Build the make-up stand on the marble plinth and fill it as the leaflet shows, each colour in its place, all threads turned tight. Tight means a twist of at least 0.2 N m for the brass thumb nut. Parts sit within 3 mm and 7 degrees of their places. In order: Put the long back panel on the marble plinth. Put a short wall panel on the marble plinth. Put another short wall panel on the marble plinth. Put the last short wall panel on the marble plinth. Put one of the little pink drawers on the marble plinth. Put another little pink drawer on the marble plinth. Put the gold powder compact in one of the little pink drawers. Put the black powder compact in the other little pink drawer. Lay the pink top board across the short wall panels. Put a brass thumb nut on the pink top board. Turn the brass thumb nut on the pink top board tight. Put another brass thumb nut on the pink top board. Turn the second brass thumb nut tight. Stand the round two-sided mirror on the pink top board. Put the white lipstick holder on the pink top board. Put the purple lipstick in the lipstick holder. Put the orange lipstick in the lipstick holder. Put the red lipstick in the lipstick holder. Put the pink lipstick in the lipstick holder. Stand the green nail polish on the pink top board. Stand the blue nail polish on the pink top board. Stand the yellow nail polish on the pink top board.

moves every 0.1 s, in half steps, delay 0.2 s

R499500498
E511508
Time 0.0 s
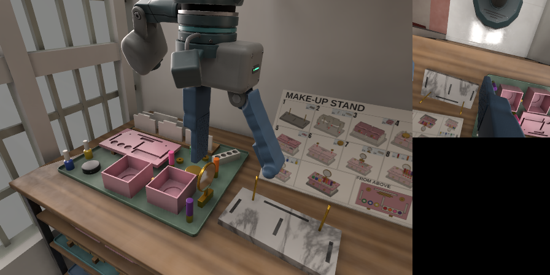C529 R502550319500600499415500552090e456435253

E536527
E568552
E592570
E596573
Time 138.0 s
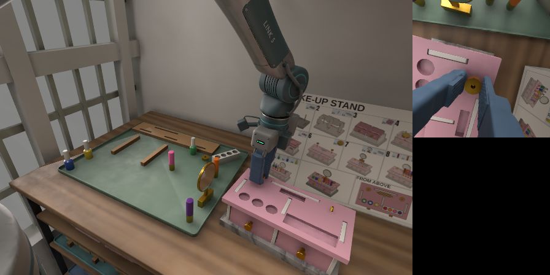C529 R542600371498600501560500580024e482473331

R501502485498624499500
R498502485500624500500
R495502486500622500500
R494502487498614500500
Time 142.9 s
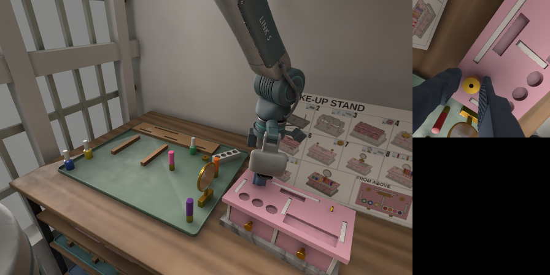C529 R539600364500600500487500401032e481469328

R500500500500472498500
hold
R496498499500512500500
R492498498502556501493
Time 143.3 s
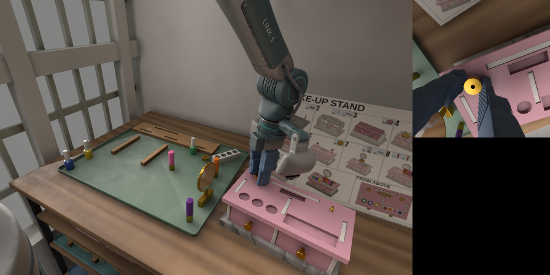C529 R541600365500600500530500405024e482471328

R488498499502600501500
R486498500502622500500
R486498503502624500500
R487500506502624499500
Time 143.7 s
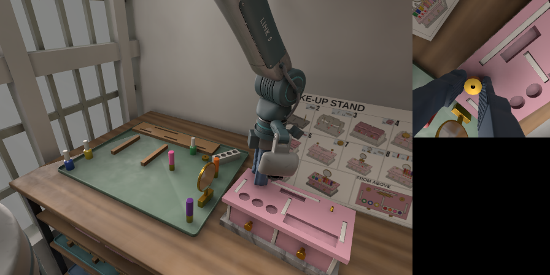C529 R539600365500600500484500401024e481470328

R489500508502624499500
R491500511503626500500
R492500511503626500500
R495498511503624499500
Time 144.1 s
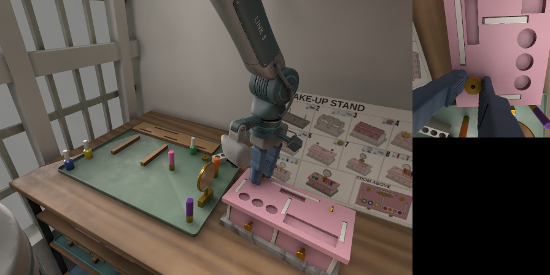C529 R537600366501600499414500449024e480469329

R498498512502624500500
R502498512502624500500
R505498511502626500500
R506498508502624499500
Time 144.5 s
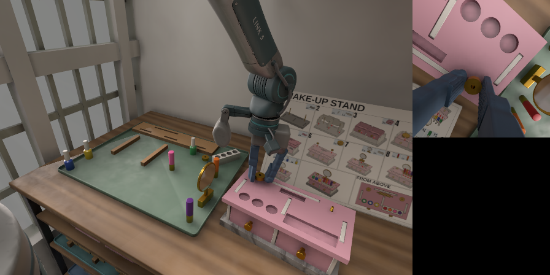C529 R537600369500600499406500534024e480470331

R508498507502624499500
R510498503501624498500
R511498501501626498500
R511498499500626498500
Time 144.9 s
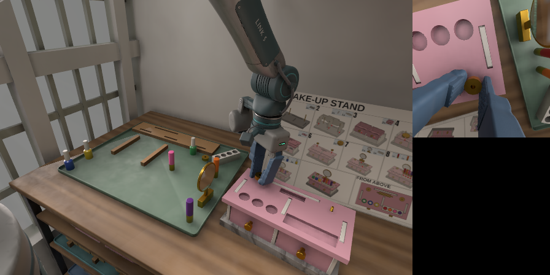C529 R539600371499600499466501594024e480472332

R512498496500626498500
R511498492500624498500
R508498490499624498500
R506498488499624498500
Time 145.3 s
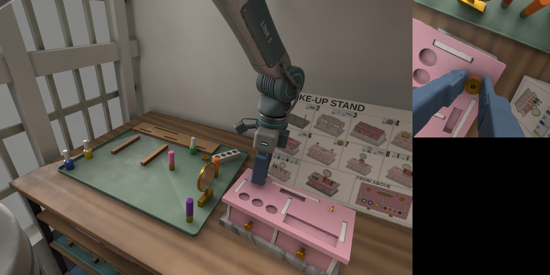C529 R542600371499600499551501586024e482473331

R503498487498624499500
R501498485498624499500
R498498485500626500500
R495498486500626500500
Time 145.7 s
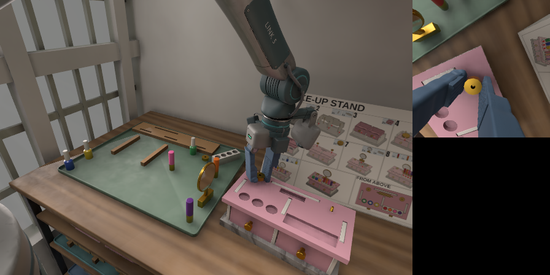C529 R543600369499600500599501516024e483473330

R494498487498614500500
R494498492498570501500
hold
R499498498500504500500
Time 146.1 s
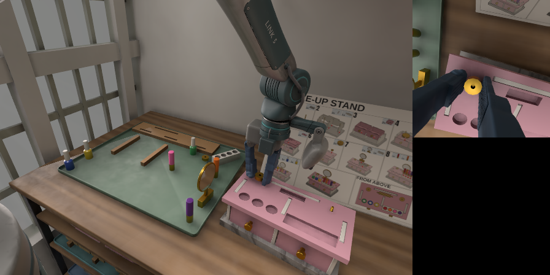C529 R542600366500600500578500438024e483472329

hold
R499498498500500500510
R499498498500500500508
hold
hold
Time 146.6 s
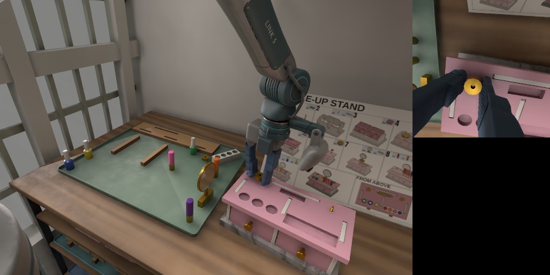C529 R542600366499600500576500434024e483472329

hold
R498502501500468500500
R504500505500422500500
R507498510500388500500
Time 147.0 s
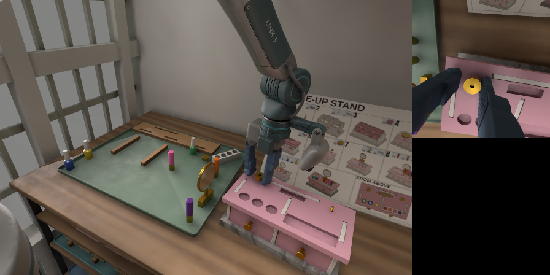C529 R542600366499600500576500435032e483472329

R505498513500376500500
R498500515500374500500
R493500514500374498500
R489500514500376498500
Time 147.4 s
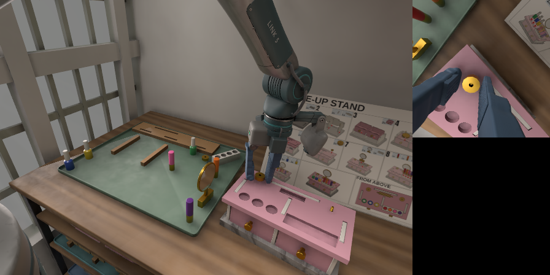C529 R544600368499600499600501507032e483473330

R486500512500376500500
R486500509500376500500
R486502505500376500500
R483500503500376500500
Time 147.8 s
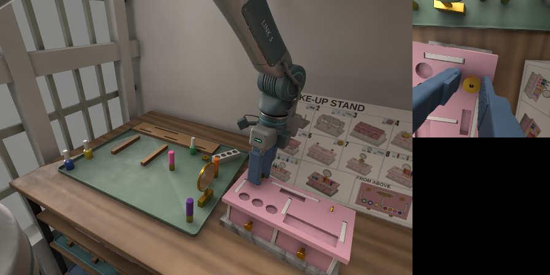C529 R542600371500600499558501581032e482473331

R483500499500374500500
R482500495500374500500
R483502493500376500500
R485502490500376500500
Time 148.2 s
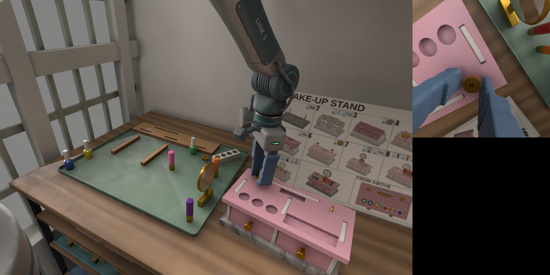C529 R539600371501600499474501597032e480472332

R487500487500376500500
R491500484497376500500
R495500484497374499500
R497500484498374501500
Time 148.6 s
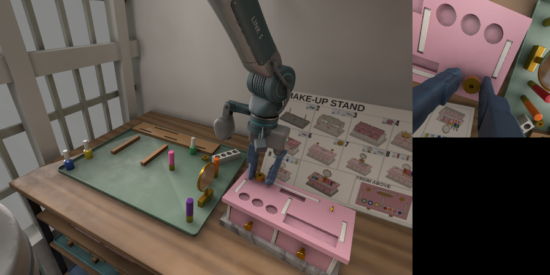C529 R537600369501600500409501542032e479470331

R500500482500376500500
R504500484500376500500
R507500486500376500500
R511500490498374499500
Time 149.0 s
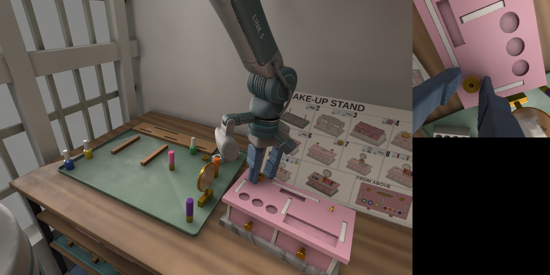C529 R537600366500600500410501457032e479468329

R511502491499374499500
R511502495499376498500
R513502500500376500486
R510500503500406500500
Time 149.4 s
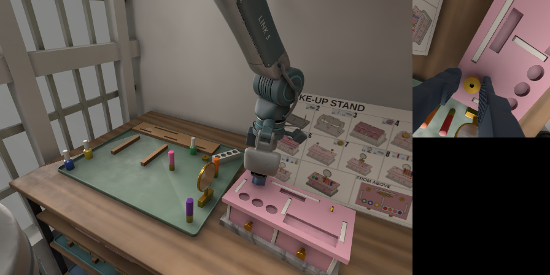C529 R539600365500600500476500403032e481469328

R504500502500452500500
hold
hold
R494500498501532498492
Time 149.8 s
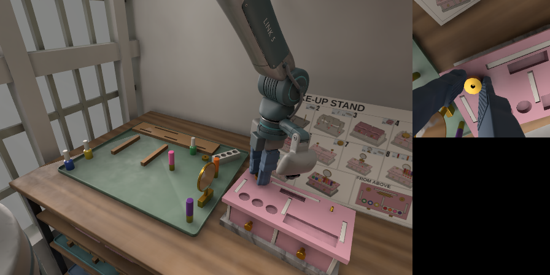C529 R541600365499600500530500405025e482471328

R490500497501580498500
R486500499502614500500
R486500501502624500500
R486500504502624500500
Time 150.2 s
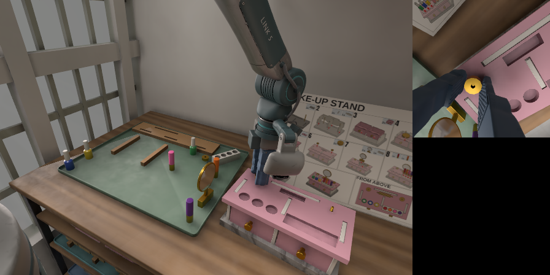C529 R540600365500600500495500400025e481470328

R488500507502624499500
R490500509503624501500
R492500512503626500500
R496500511503626499500
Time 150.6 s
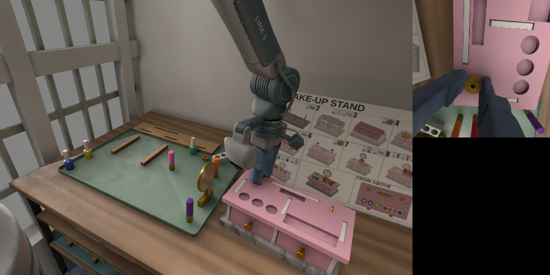C529 R538600366500600499427500432025e480469329

R498500512503624499500
R501500512502624498500
R503500512502624498500
R506500511501626497500
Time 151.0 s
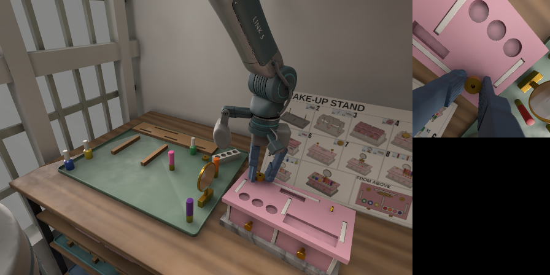C529 R537600369500600499403500523024e480470330

R508500509501626497500
R510500504501624499500
R511500502501624498500
R513500500501624498500
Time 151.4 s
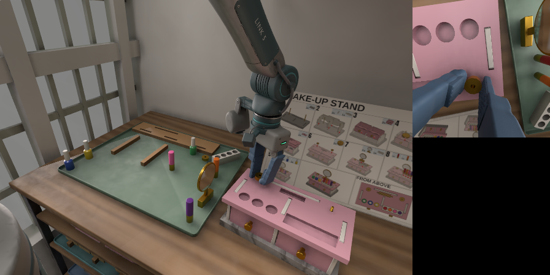C529 R539600371499600499457501590024e480471332

R513500496500624498500
R511500493500624498500
R510500491499626498500
R507500489499626498500
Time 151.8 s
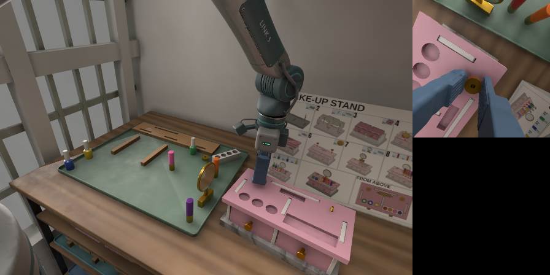C529 R541600371499600499541501591024e482473331

R506500486499624499500
R503500485500624500500
R500500485500624500500
R496500485500624500500
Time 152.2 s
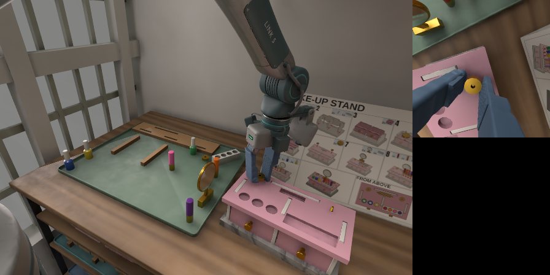C529 R543600369499600500593501536024e483473330

R493500486498624500500
R493500490498594501500
R496500493498546501500
R498500497498512501500
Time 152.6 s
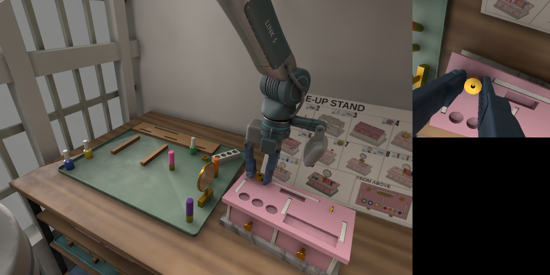C529 R543600367500600500587500451024e482472329

hold
hold
R499500498500500500510
R499500498500500500508
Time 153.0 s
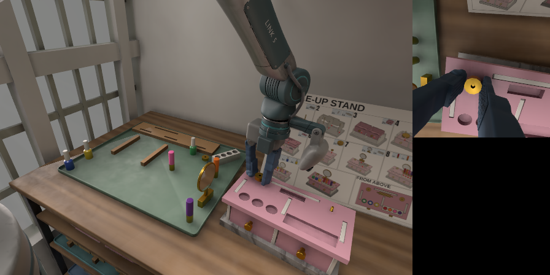C529 R542600366499600500575500434024e482472329

hold
hold
R497500500500488500500
R503500503500446500500
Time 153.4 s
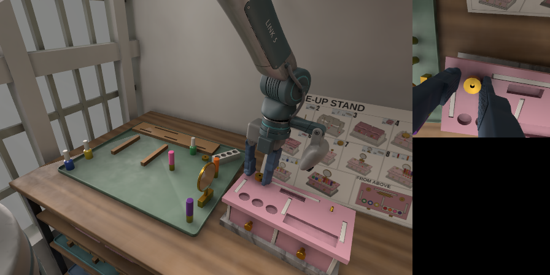C529 R543600366499600500575500434033e483472329

R506500508500402500500
R505500511500380500500
R499500515500376500500
R496500515502374500500
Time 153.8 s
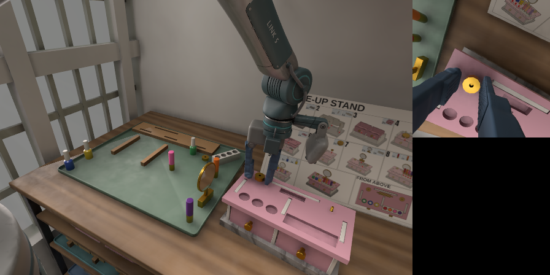C529 R544600367499600499597501474033e483473329

R493502516500374500500
R488502511500374500500
R485500510500376500500
R485500505500376500500
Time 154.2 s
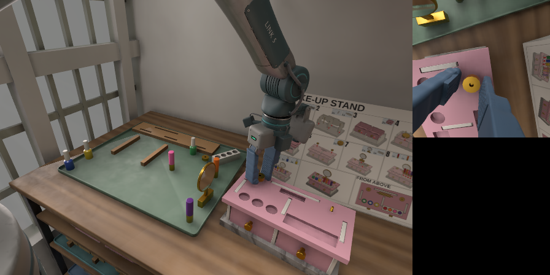C529 R543600370499600499587501549033e483474331

R483500504502376499500
R484500502500374500500
R481500497500376500500
R482500495500376500500
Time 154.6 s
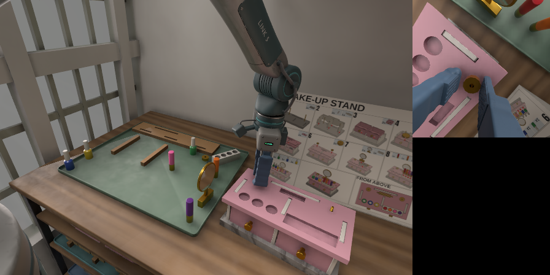C529 R540600372500600499507501600033e481473332

R484500491500376500500
R486500488500374500500
R490500487500374500500
R494500485498376501500
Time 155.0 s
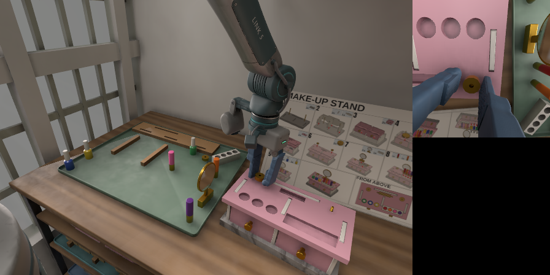C529 R537600371501600500428501569033e480471332

R497502484497376499500
R498502482498376500500
R502500482500376500500
R506500485500376500500
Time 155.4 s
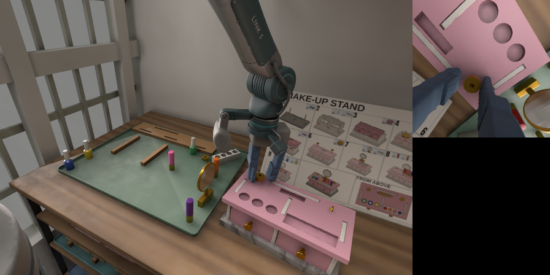C529 R536600368501600500400501499033e479469330

R509500486500374500500
R510502490498374499500
R512502493499376498500
R511502499499376498500
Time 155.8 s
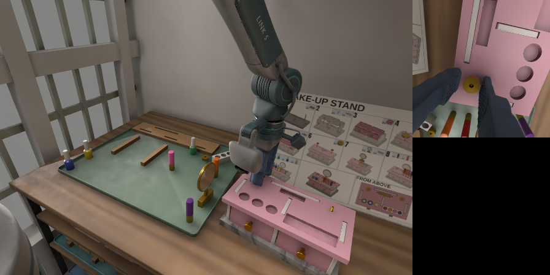C529 R538600365500600501446500416033e480469328

R511500503500386500486
R506500504500428500500
R502500500
hold
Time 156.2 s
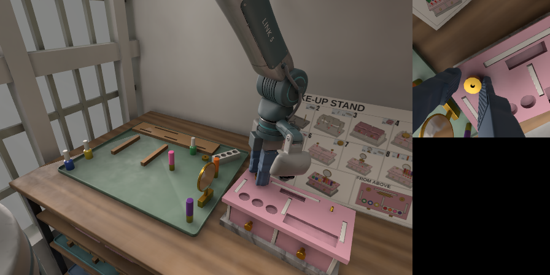C529 R541600365499600500525500403033e482470328

hold
hold
R498500499503512499492
R492500498503554499500
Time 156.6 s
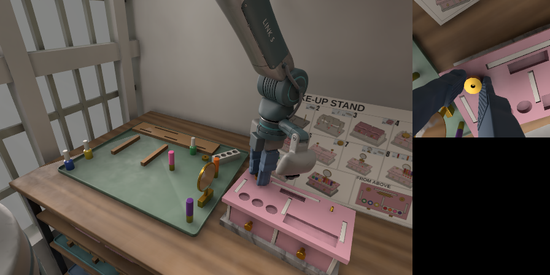C529 R541600365499600500529500404025e482471328

R488500499502596499500
R486500500502620500500
R486500503502624502500
R487500506502626501500
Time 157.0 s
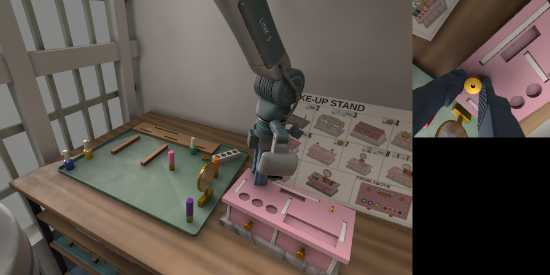C529 R539600365501600500484500401025e481470328

R489500508503626501500
R492500509503624500500
R494500511503624500500
R497500512503626499500
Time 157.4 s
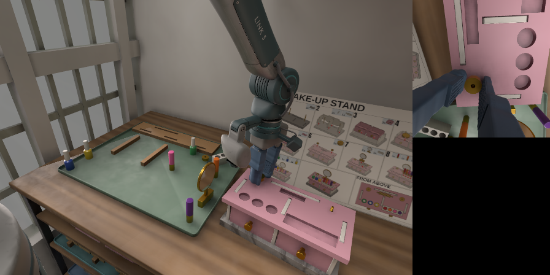C529 R537600366500600499414500449025e480469329

R499500512502626498500
R502500510502624498500
R504500509501624498500
R508500507501624497500
